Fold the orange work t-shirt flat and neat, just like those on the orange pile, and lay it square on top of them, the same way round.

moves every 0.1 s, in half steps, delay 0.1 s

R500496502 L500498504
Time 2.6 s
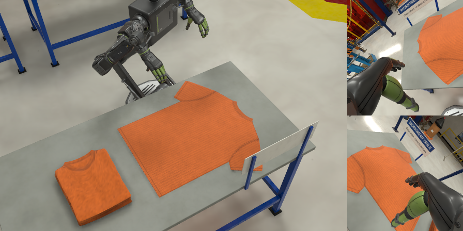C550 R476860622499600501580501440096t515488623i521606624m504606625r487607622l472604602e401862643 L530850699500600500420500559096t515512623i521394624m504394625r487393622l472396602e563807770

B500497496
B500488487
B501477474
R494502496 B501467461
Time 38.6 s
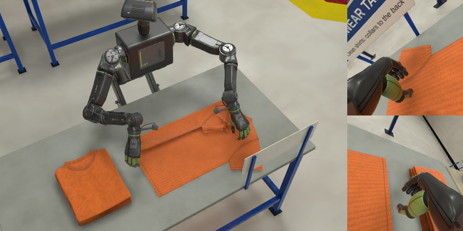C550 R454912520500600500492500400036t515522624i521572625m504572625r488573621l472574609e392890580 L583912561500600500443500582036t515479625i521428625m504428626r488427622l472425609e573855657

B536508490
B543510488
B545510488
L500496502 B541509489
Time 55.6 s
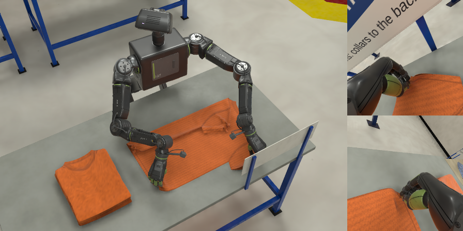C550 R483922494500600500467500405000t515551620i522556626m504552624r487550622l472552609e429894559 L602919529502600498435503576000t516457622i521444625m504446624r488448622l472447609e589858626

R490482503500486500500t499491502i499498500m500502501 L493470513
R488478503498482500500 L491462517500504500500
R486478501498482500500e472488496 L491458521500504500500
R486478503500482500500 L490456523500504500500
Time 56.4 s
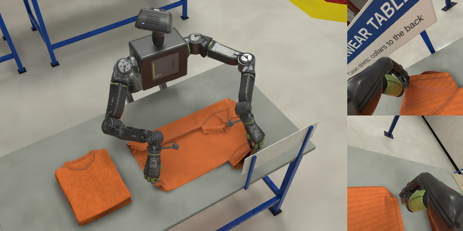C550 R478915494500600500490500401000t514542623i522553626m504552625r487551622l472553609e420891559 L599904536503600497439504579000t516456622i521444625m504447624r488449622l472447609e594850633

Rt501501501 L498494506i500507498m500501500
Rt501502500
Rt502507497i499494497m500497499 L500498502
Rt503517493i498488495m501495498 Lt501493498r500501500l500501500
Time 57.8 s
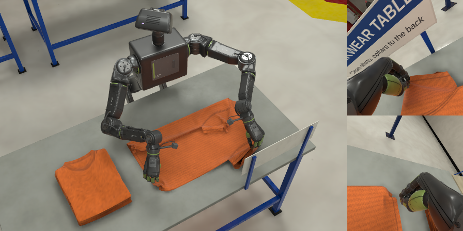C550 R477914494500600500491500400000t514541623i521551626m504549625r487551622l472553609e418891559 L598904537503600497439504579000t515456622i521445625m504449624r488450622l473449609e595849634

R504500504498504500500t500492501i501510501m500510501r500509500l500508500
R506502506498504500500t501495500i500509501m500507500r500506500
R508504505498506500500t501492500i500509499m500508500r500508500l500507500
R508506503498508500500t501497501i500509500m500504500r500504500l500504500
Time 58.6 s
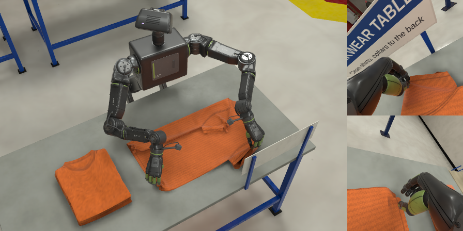C550 R481917495500600497483497402023t515528625i521566626m504566625r487566622l472568609e423893559 L598904537503600497439504579000t515456622i521445625m504449624r488451622l473449609e595849634

R504512504498508500500t500494500i500506500m500506500r500506500l500506500
R502512502496508502500
R500508502498506502500t500493500i500506500m500506500r500507500l500507500
R500506502498504500500t500495500r500504500l500504500
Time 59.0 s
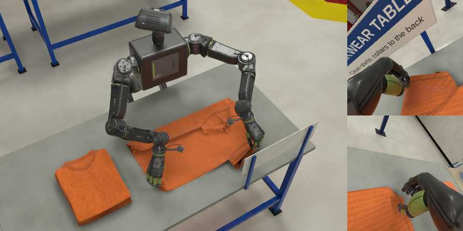C550 R481919495499600496477495403035t515522625i521572625m504572625r487572622l472574609e424894560 L598904537503600497439504579000t515456622i521445625m504449624r488451622l473449609e595849634

R500504502t500494500i500506500m500506500r500506500l500506500
R500502502500502500500
R500502502
R500504502
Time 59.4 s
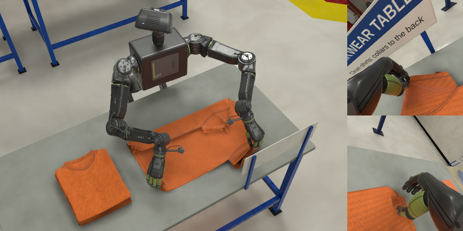C550 R481921495498600495475495403048t515516625i521578626m504579625r487579622l472581610e425895560 L598904537503600497439504579000t515456622i521445625m504449624r488451622l473449609e595849634

R500510502
R500514502
R498518502
R498518502
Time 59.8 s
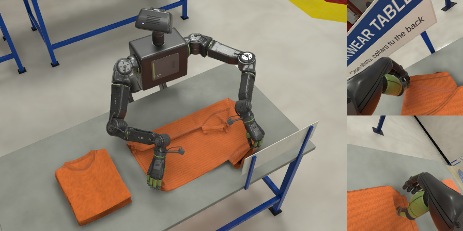C550 R482924495498600495475495403049t515515625i521579625m504579625r487580622l472582609e425896561 L598904537503600497439504579000t515456622i521445625m504449624r488451622l473449609e595849634

R498516500
R500516502
R500512502
R500506502
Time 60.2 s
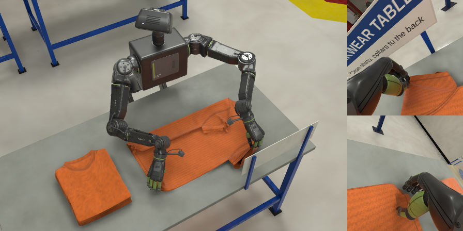C550 R481928495498600495475495403049t515515625i521579625m504579625r487580622l472582609e425898562 L598904537503600497439504579000t515456622i521445625m504449624r488451622l473449609e595849634

Rt501499500
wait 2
R498504502
Rt502499500
Rt501503500i500498500m500499500r500494500l500494500
R498506502t501510499i500495499m500497499
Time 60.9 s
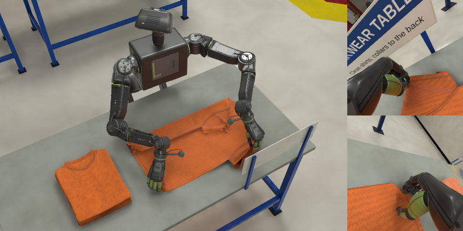C550 R482928495499600495475495403049t514515624i521579625m504579625r487580622l472582609e425898562 L598904537503600497439504579000t515456622i521445625m504449624r488451622l473449609e595849634

R498506502500500500500t501503500i500499500m500499500r500495500
Rt501510499i500496500m500497500r500497500l500498500
R498504500t501503500m500496500r500499500
R498504500500500500500m500495500
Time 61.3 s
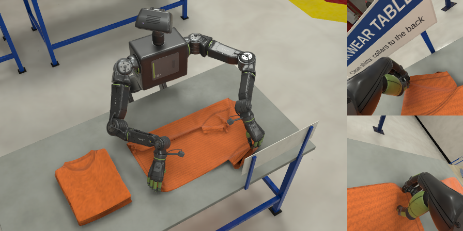C550 R482928495499600496475495403043t514518624i521576625m504577625r487573622l472576609e425898562 L599904537503600497439504579000t515456622i521445625m504449624r488451622l473449609e595849634

Rt501503501i500496500m500496500r500498500l501497500
R496504500502500500500m500496500
Rt501504500i500496500m500496500r500496500l500496500
Rt501506500i500497500m500496500
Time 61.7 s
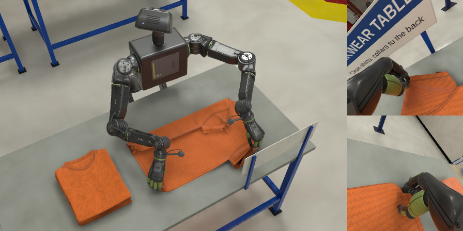C550 R482928495500600497475497403035t514520625i521570625m504571625r487571622l473573610e425898562 L598904537503600497439504579000t515456622i521445625m504449624r488451622l473449609e595849634

Rt501510498i500496499m500499499r500495500l500495500
Rt502518496i500493498m500497499r500495500l500495500
Rt502523494i499490498m500496499
R498502498500502500500m500496499r500498500
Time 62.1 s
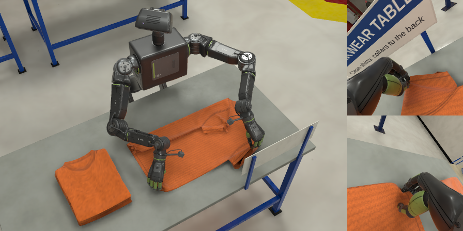C550 R482928495500600497475497403024t515528623i521565624m504568624r487566622l472568610e425898562 L599904537503600497439504579000t515456622i521445625m504449624r488451622l473449609e595849634

R498500500t501511497i500494499m500496500r500497500l500497500
R498498502500500500500t500504499i500496499m500496500r500496500l500496500
Rt500500501i500497500r500496500l500496500
Rt500497501i500499500m500499500r500496500l500497500
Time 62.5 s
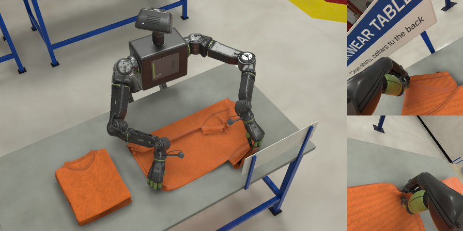C550 R481929495500600497474497403003t516543620i521559623m504562624r487562622l472564610e425898562 L598904537503600497439504579000t515456622i521445625m504449624r488451622l473449609e595849634

Rt500495502i500499501m500500501r500497500l500497500
Rt499495502i500500501r500497500
Rt499495502i500501501
Rr500498500l501498500
Rt500497501
Rt500497501
Rt500496501r500501500l500501500
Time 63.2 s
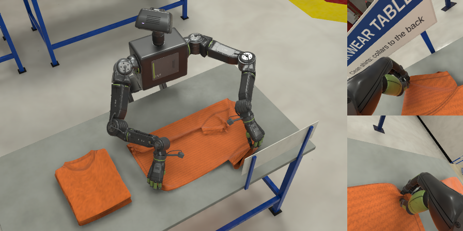C550 R481929495500600497474497403008t516537623i521558625m504561625r487556622l473558610e425898562 L598904537503600497439504579000t515456622i521445625m504449624r488451622l473449609e595849634

Rt499495502i500503501r500505500l500505500
R500502502r500505500
R500504504i500501501r500502500l500501500
Rt500501500i500498500r500496500l500496500
Rt501509497i500494498m500497499r500495500l500495500
